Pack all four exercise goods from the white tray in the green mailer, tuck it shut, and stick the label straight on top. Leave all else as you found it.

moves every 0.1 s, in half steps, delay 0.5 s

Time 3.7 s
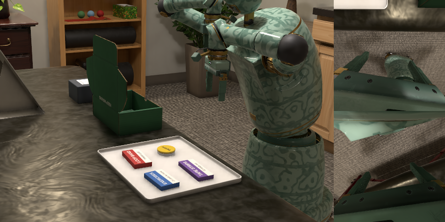C518 R550600754500600500525500403110e506559810 L548620669501600500474500596110e595567615

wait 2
B502500501
B504499502
R500500500 L500500500 B505499503
B507499504
B508499505
B510498506
B512498507
B513498508
B514497509
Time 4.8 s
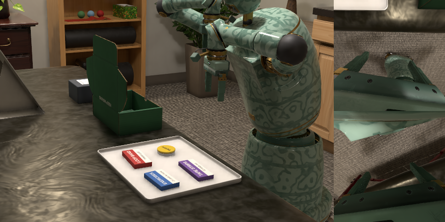C518 R548600754500600500526500403110e504559809 L546620668501600500473500596110e594567614

B516497510
B517497510
B517497510
B518497511
B519497512
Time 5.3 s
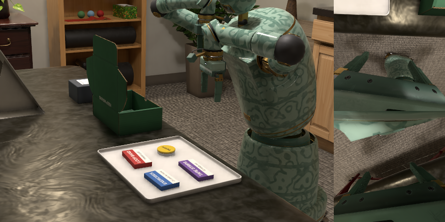C518 R542600750500600500529500404110e496559804 L543620665501600500471500596110e592567613

B520497512
B521497512
B521497512
B521496512
B521496512
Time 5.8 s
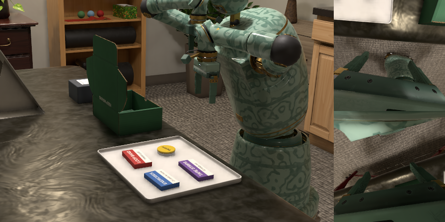C518 R533600746500600500532500405110e484559797 L537620660501600500467500594110e588567610

B521497513
B520497513
B520497512
B519497511
B519497511
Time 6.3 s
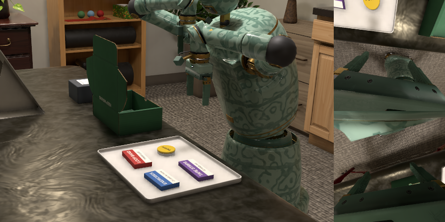C518 R521600739500600500537500407110e471559789 L529620654501600500462500592110e584567606

B518497511
B517497510
B515497509
B514497509
B513498508
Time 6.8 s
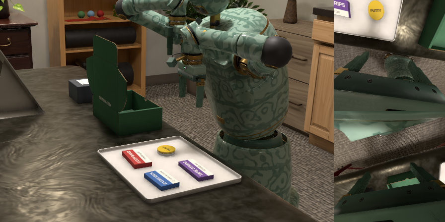C518 R512600732500600500541500409110e459559780 L524620648501600500458500591110e580567603

B512498507
B511498506
B509499505
B507499504
B505499503
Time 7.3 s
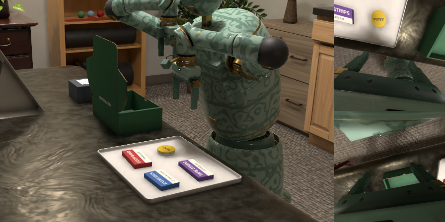C518 R504600727500600500545500410110e450559773 L519620643501600500455500589110e577567600

B504499502
hold
hold
hold
R487502506499508496496 L503502489500510500500
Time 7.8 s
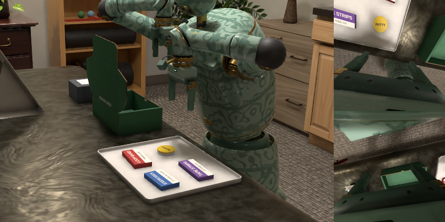C518 R500600724500600500546500411110e445559769 L517620640501600500453500588110e575567598

R470508511497518490491 L505508475500520500496e512532492
R455512516496524487500 L508510464500530500500
R446512517495528485494 L510512457500536500500
R443512518495532483500 L509512455498538501497
R443512518495532483494 L509514455498538501495
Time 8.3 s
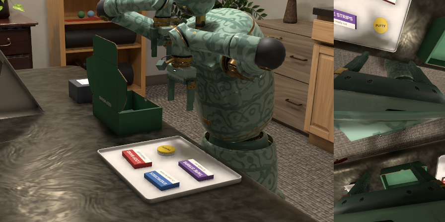C518 R499600724501600500544499410106e444560770 L517620639501600500456500590110e576568598

R443512518495532483500 L511514453498538501500
R442512516495532483494 L511514455500538500497
R442512516495532483500 L509514455498538501500
R443512518495532485495 L509514455498538501500
R441512518495532485500 L509512455498538501500
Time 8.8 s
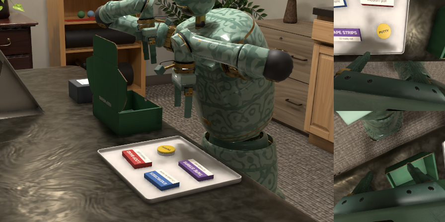C518 R486603728515599494521491403089e440573792 L518624629501600500483500599101e583577597

R440512516495532483494 L511512453498538501495
R442512516495532483500 L509514453499536498500
R440512516495532485494 L509514455499538498500
R438512515495532485500 L509514455498538501500
R440512516495532483494 L511514455499538503495
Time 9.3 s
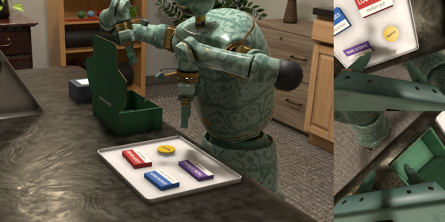C518 R469607733527594482489485402078e444582811 L521628617500600500520500598098e590583597

R440510516495532483500 L511512455498538501500
R440510516495532485495 L509512455498538501500
R438512515495532485500 L509514455500538500500
R438512515495532483494 L509514455500538500495
R438510515495532483500 L509514455498538501500
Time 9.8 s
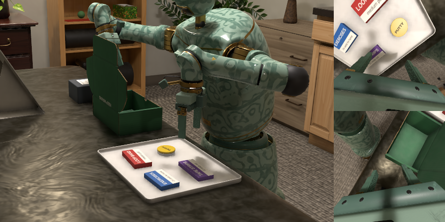C518 R451611738536587466454485412060e450588822 L523632603500600500556500583088e595586598

R438510517495532483494 L509514455498536501500
R438512517495532485500 L508520466498528501500
R438512515495532485497 L506526477498520501500
R447510512496526487500 L503518489
R463506509497520490500
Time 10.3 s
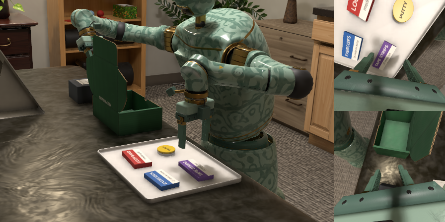C518 R435614742538579452430490429049e453592826 L525636591500600501580500560083e597588599

R481502506498512494500
hold
hold
hold
hold
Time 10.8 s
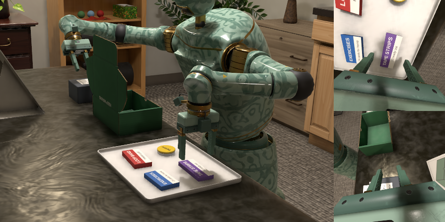C518 R419617746534571438412500452040e453594827 L526641585500600500590500544083e597589599

hold
hold
L503498501
hold
R503496501
hold
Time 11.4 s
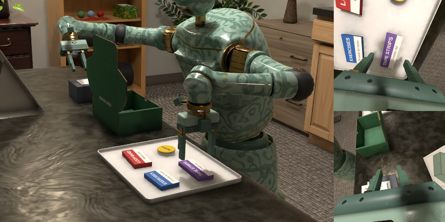C518 R418617746533571437411500454040e453594827 L526641585500600500590500544083e597589599

R502498499
L501506502
L501518502
L501532502
L501542502
L501542502
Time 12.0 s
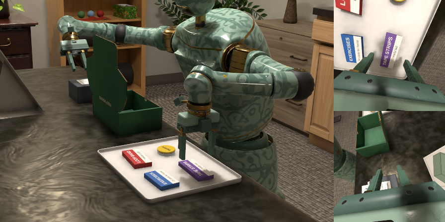C518 R418617746533571437411500454040e453594827 L527641585500600500590500544083e598589599

L501534502
L501522502
L501508502
hold
hold
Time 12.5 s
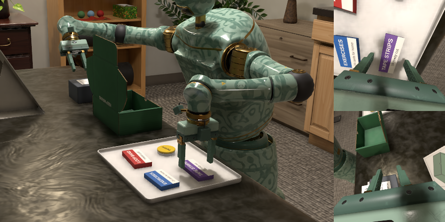C518 R418617746533571437411500454040e453594827 L527650585500600500590500544083e598590599

L500500500500500500462
hold
hold
hold
hold
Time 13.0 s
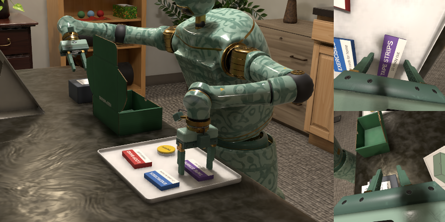C518 R418617746533571437411500454040e453594827 L526653585500600500590500544081e597591599

L503498501500500500495
hold
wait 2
L500476500500498500500
L499452504500492500500
L491442524500480500500
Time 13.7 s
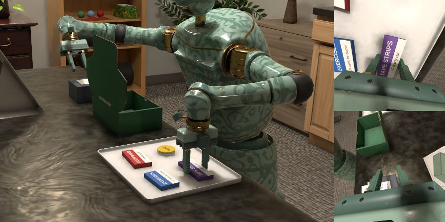C518 R418617746533571437411500454040e453594827 L527653585500600500590500544049e597591599

L479444546500470500500
L465456569500466500500e472482490
L456470587502466499500e459476488
L455476591502466499500
L454478594502466499500
L454478594503466501500
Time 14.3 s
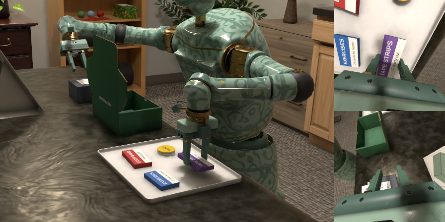C518 R418617746533571437411500454040e453594827 L524642590500600499583501556049e596589598

L452478594503466501500
L452478596503466501500
L452480596501466502500
L452480596501466502500
L454482594502466499500
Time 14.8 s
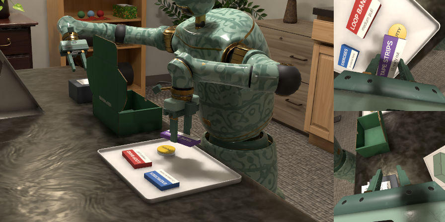C518 R418617746533571437411500453040e453594827 L513636612500600499563500578049e582583596

L450484595503466501500
L448490596503466501500e407452539
L447494594503466501500e406460548
L445496594503466501500e410466553
L445498594503466501500
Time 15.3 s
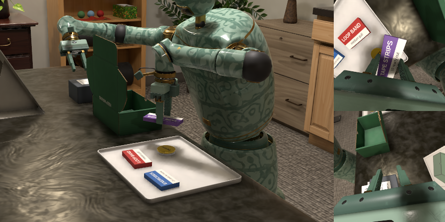C518 R418617746533571437411500454040e453594827 L501630637500600499535501594049e558572598

L445498592503466501500
L445498592503466503500
L445500592503466503500
L445500594501466502500
L445500594501466502500
